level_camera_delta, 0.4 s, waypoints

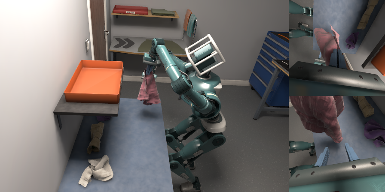R 65 847 1349, -16 75 -64, -99 -13 10, 51. L 59 627 1196, -22 97 8, -98 -22 -5, 2. Base. Camera 1028, 3 56 83, 100 -6 0

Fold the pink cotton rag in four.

R514493534500500500500 L500500500500500500499 B500500500
